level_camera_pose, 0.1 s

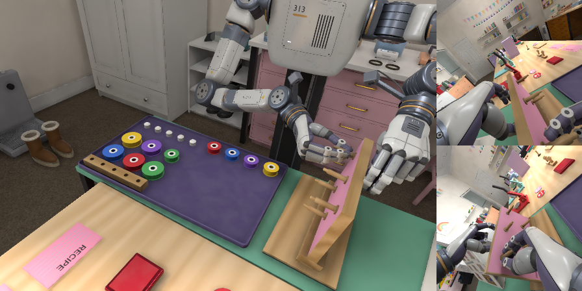R 305 383 500, 82 2 -57, -55 26 -79, 0, tips 16 37 125, 24 56 126, 6 47 124, -10 42 60, -21 40 55. L 317 373 401, -26 95 -18, 45 29 85, 46, tips 15 -16 124, 24 -77 126, 7 -77 125, -10 -40 66, -21 -39 59. Base. Camera 535, 3 60 80, 100 -6 0
R576596375582502443445526421000t500500500i500500500m500500500r500500500l500500500 L579593350474595482545529585046t500500500i500500500m500500500r500500500l500500500 B500500500

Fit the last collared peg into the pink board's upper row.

Rt500499500i500501500m500501500l501500500 Lt500501500l500500499
